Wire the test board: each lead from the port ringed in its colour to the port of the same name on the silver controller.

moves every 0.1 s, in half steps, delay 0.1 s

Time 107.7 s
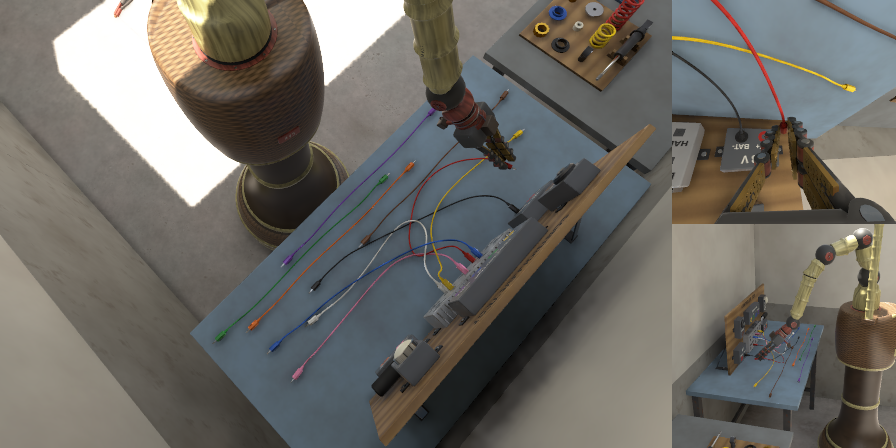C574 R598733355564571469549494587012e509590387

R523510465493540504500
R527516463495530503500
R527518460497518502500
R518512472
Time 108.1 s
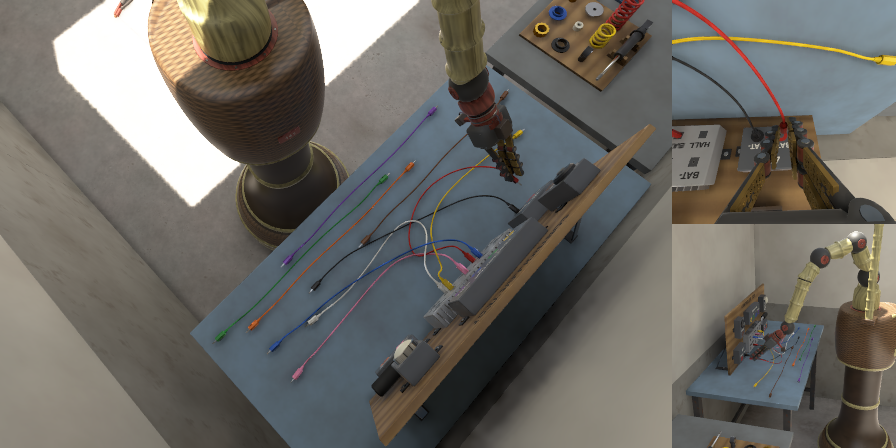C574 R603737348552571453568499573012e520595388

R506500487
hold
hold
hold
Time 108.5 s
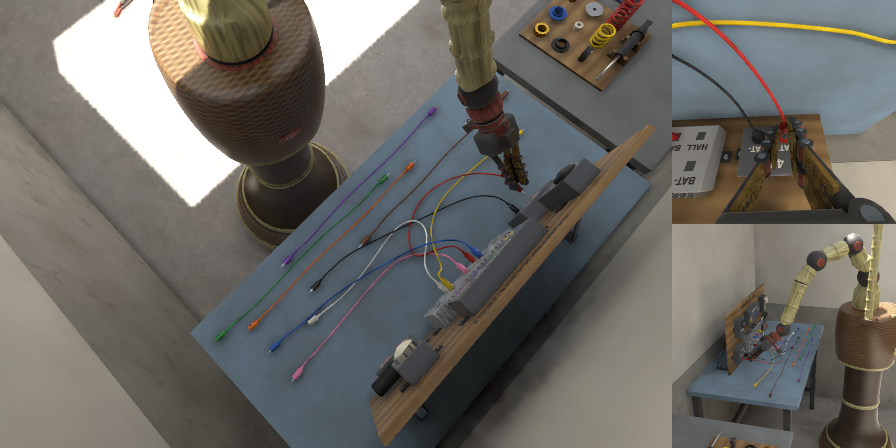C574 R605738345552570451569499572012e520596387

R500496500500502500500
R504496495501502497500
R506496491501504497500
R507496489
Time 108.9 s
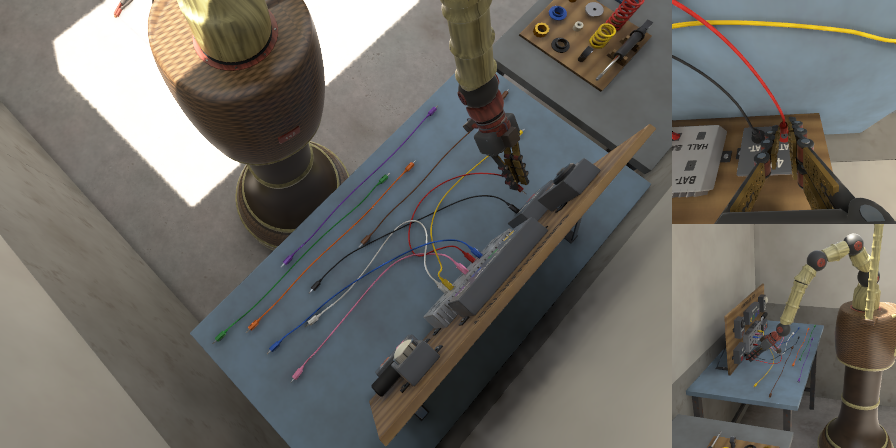C574 R606738345552570451570498572012e521596387

R512494488
R512494488502500499500
R510494489
R505494492
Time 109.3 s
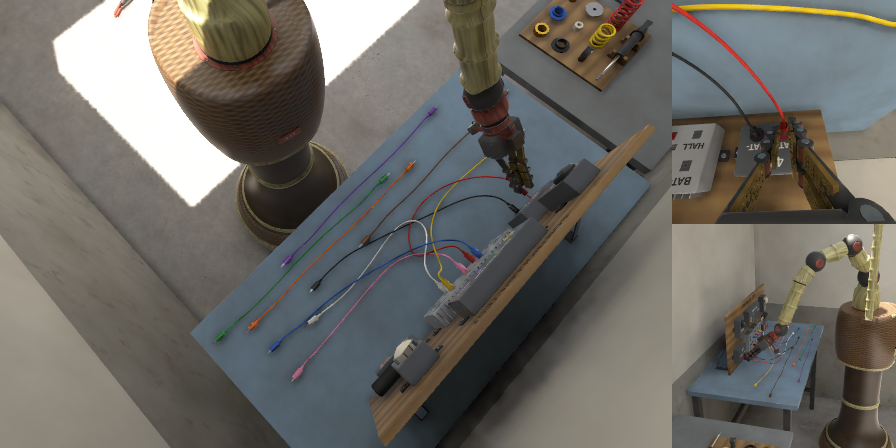C574 R609738342551570451571498571012e522597386

hold
hold
hold
R499496498487500487500
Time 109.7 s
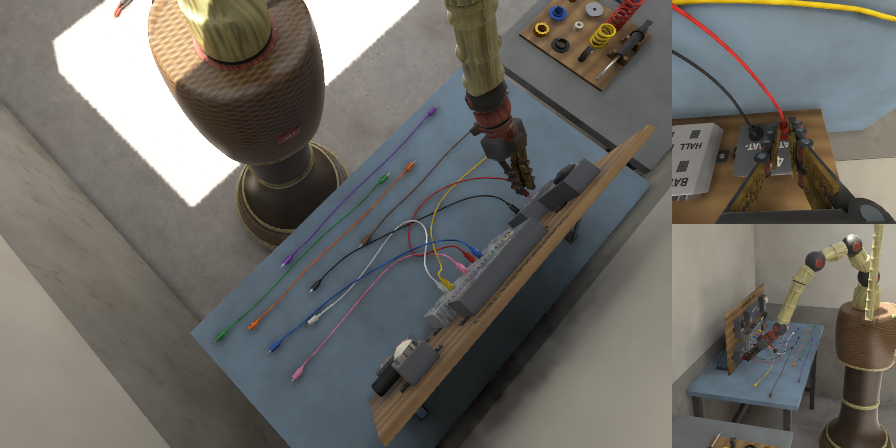C574 R609738342551571452570498571012e522597385

R499496498476502475500
R497496499471502468500
R501492497473502472500
R506486491483500480500
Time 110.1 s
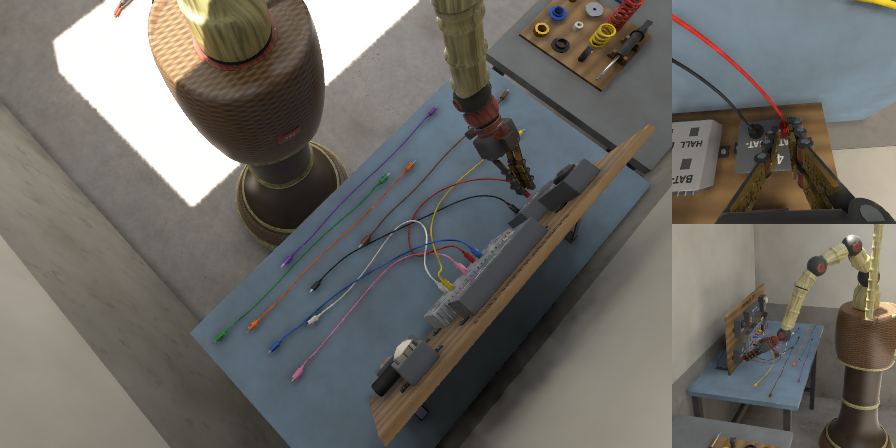C574 R609739342561555443570496571012e520607389

R511484487
R514484485
R516488483
R517490485
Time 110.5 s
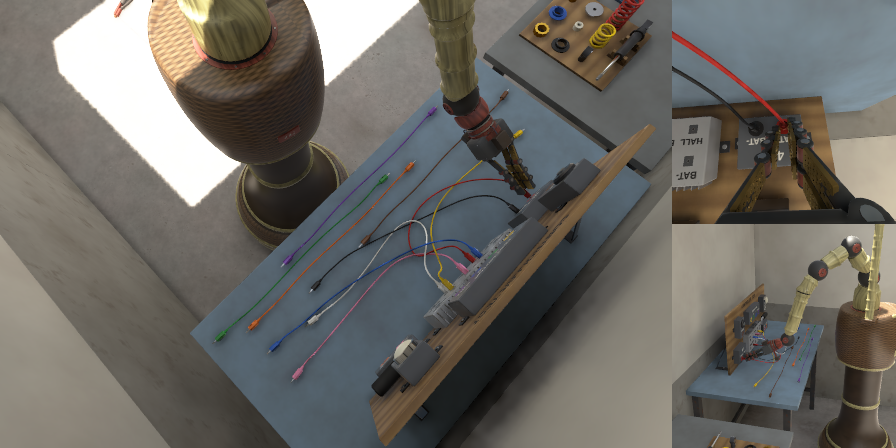C574 R609738342563550441570496572012e520609389

R517492485
R512494488
R506496494
R498496501e498512508
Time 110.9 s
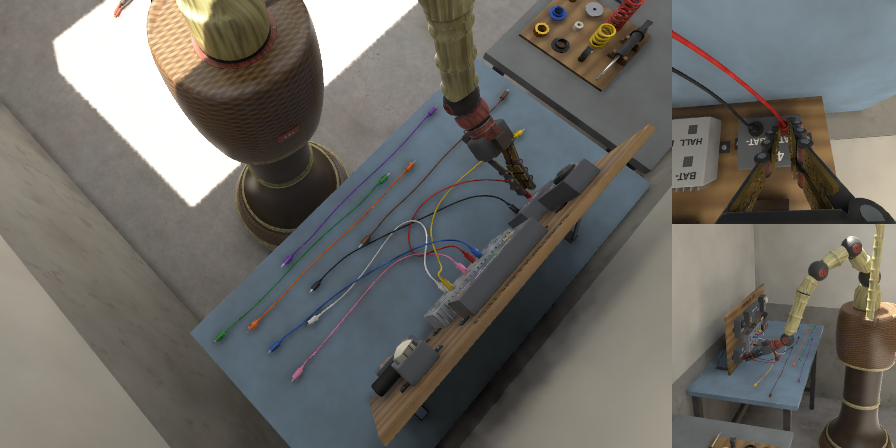C574 R609739341564549440570496571012e520610389

R493496504e496510509
R493496504e500508504
Re504504502
hold
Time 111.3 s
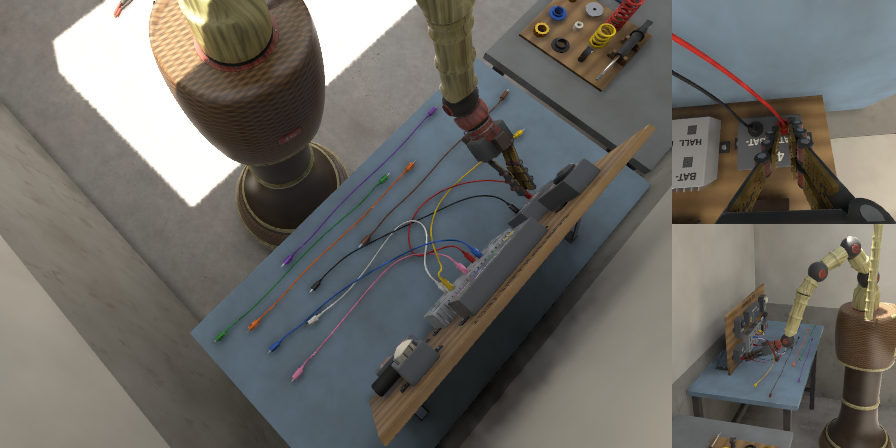C574 R609739341564547440570496571012e520610390

hold
R493496504500502500512
hold
hold
hold
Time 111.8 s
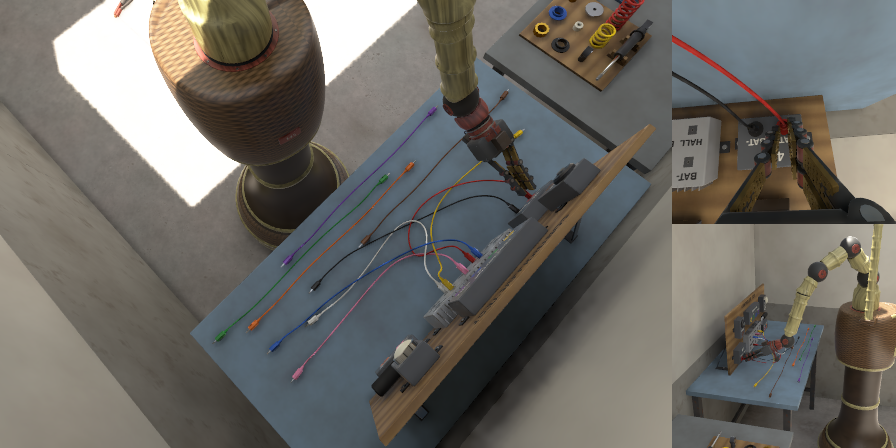C574 R609739342564547439571496571013e520610390

hold
hold
R495496503
R478488518
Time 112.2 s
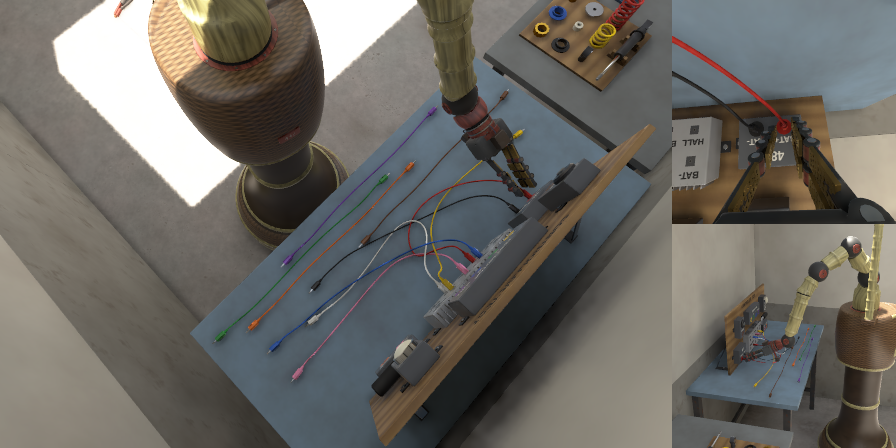C574 R609739342564548439571496571024e520610390

R457476538
R438464552500506500500
R424458556502514499500
R419454544502526496500
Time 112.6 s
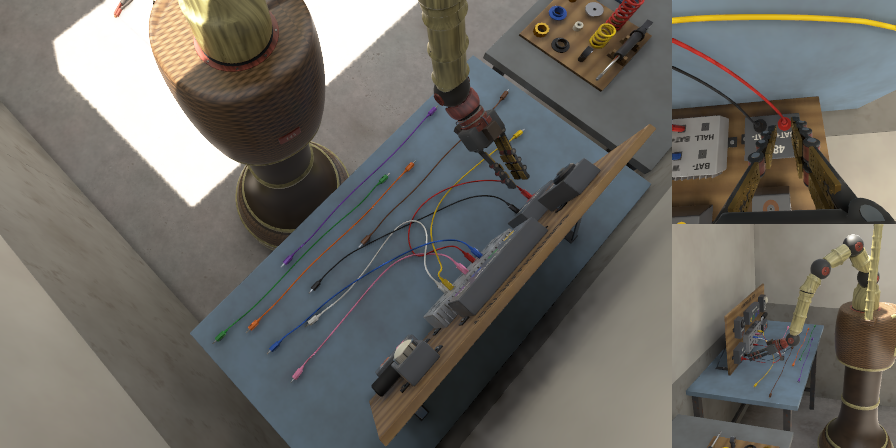C574 R600734350562548438572495569024e516602397

R417452529504536495500
R415456507506540494500
R411462488506542494500e485466518
R408472472506542494500e484476508
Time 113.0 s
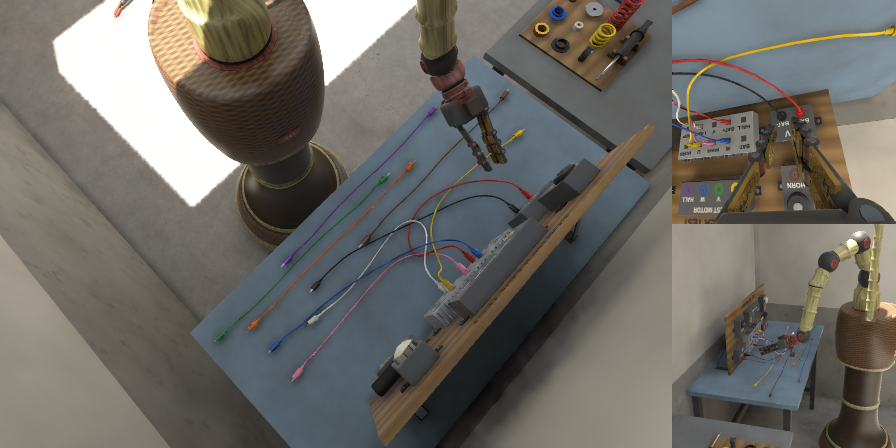C574 R584726354549549427586490551024e512593404

R409480466506542494500
R409488462506542494500
R409492457509542495500
R411494453508542493500
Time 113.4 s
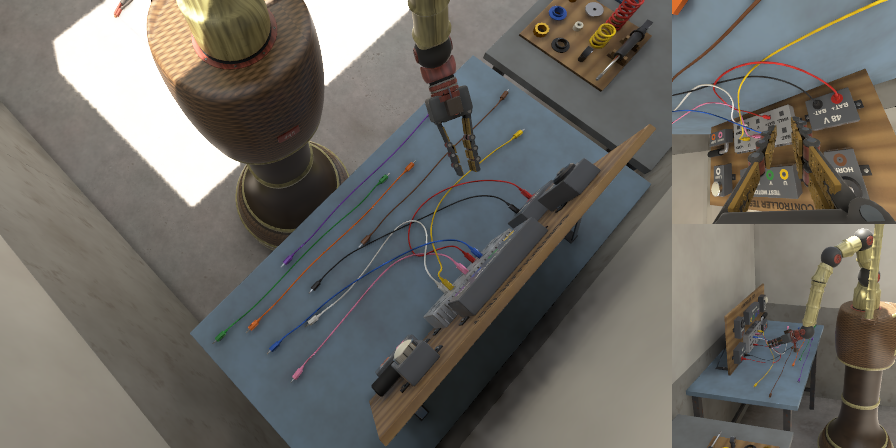C574 R566723347529551419596485525024e510588402

R411498453508542493500
R409504454508542493500
R412506455506540491500
R409512454506540491500
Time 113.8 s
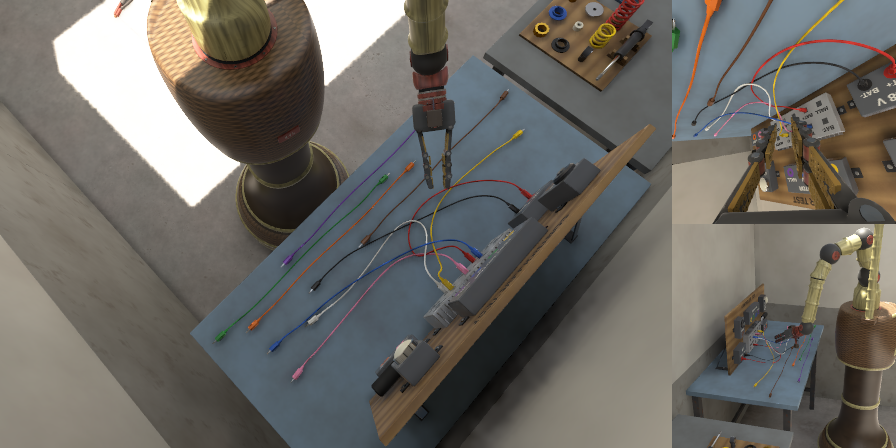C574 R549723338509555417598479497024e508586397

R412516455506540491500
R412518455508540490500e492508456
R412522455507540489500e488510453
R412528455506540487500
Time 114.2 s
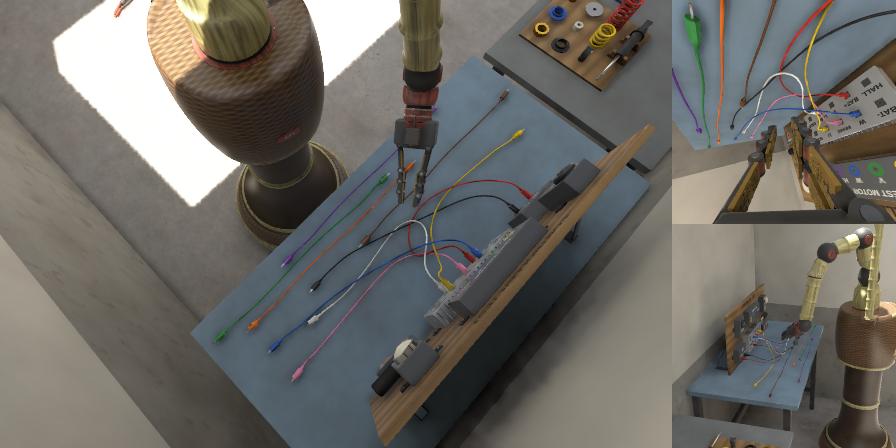C574 R532727328490559420592474470024e506586388

R417534456504538488500
R427548457506538487500
R439562462506536487500
R456566470503528489500
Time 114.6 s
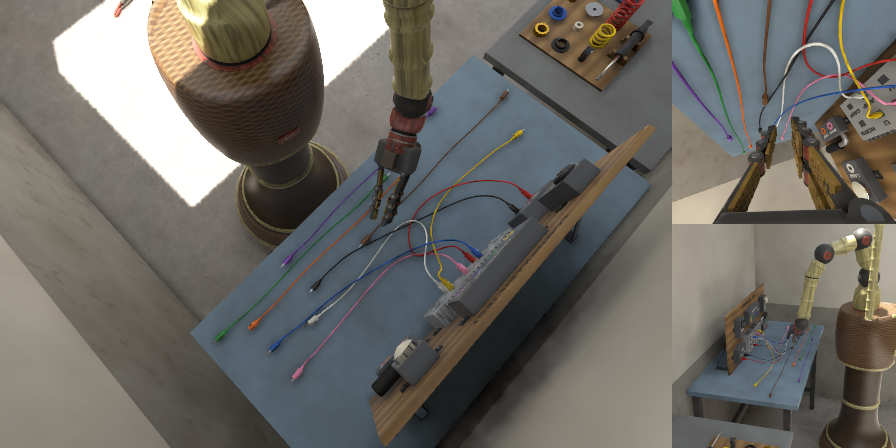C574 R517736319475564428578468445024e505592377

R474560481502518492500
R488536491500510496500
R493512497
Re496504500
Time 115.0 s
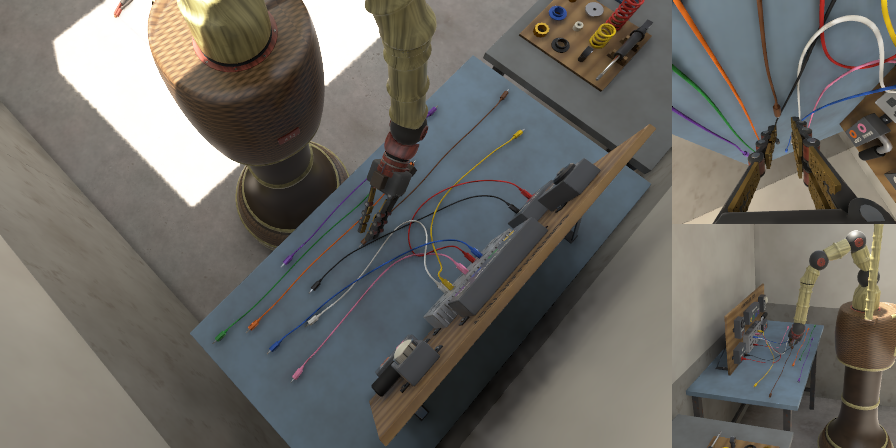C574 R512747315469566432569466436024e507600373

hold
hold
hold
R499512498
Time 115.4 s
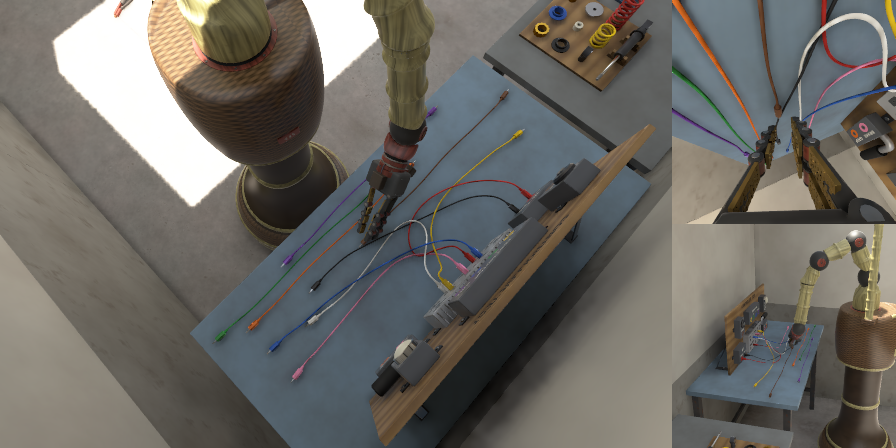C574 R512747315470566431569466436024e506600373

R497526499
R496532500
R498526501502500499500
R498520501
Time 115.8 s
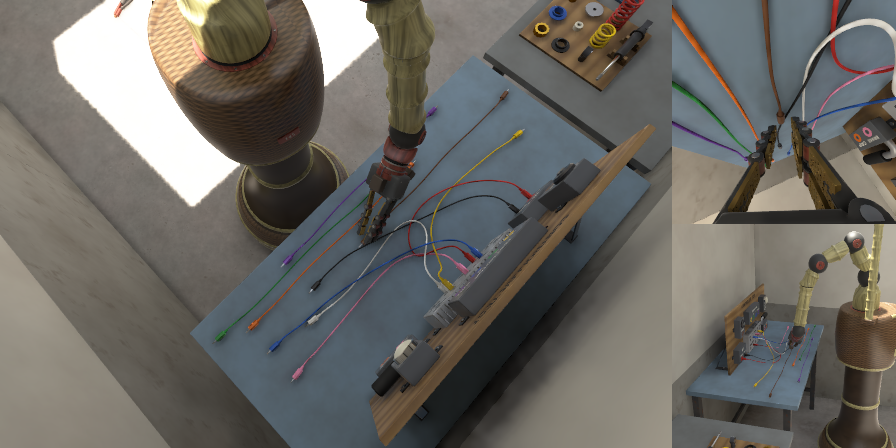C574 R512752315469566431569466436024e508605372

R498514501502500499476
R498508501
R498504501499500498500
hold
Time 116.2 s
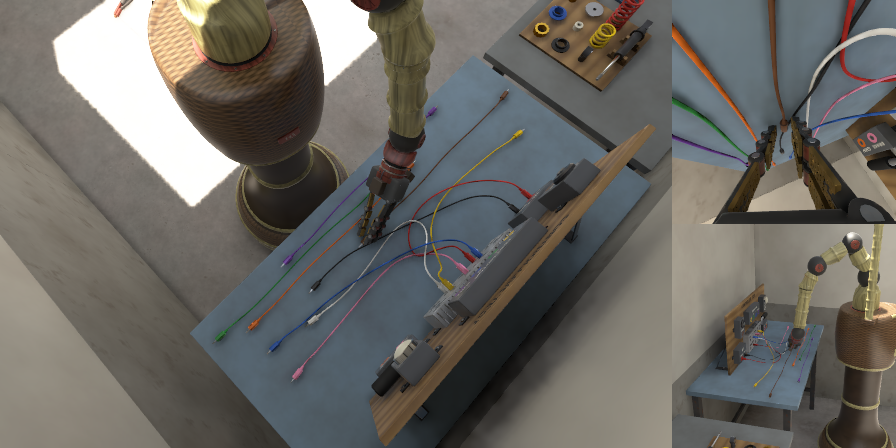C574 R512755315469566432569466436023e509607372

R500506500
hold
hold
hold
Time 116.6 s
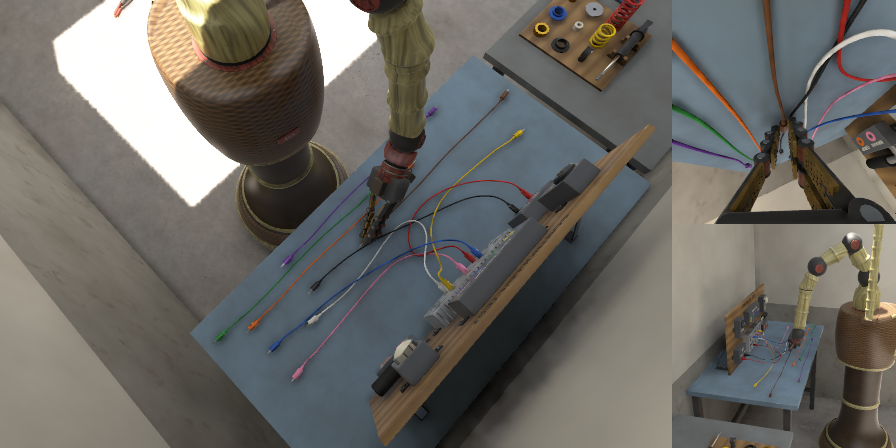C574 R512755314470566431568464436012e509608372

R497484507504494502500
R498462508505488504500e482466509
R501444509506476506500
R501438506505468504500
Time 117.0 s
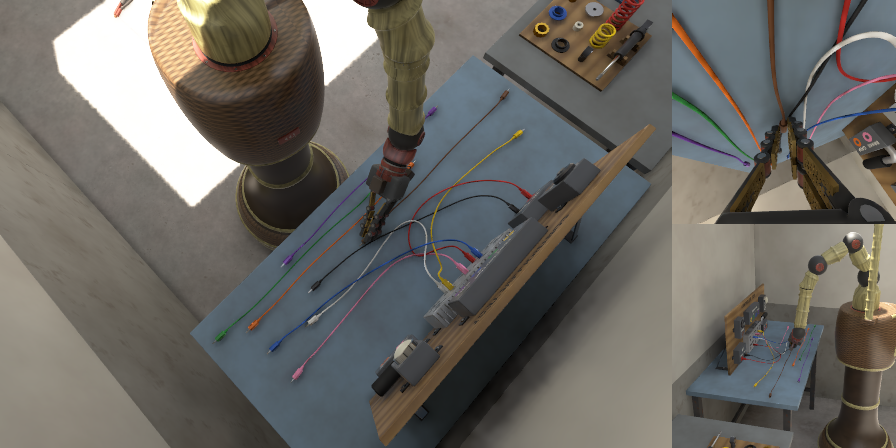C574 R513751315472566431572467439012e505601374

R501440502504462507500
R505438492504462507500
R510440485502462508500
R512444481502462508500
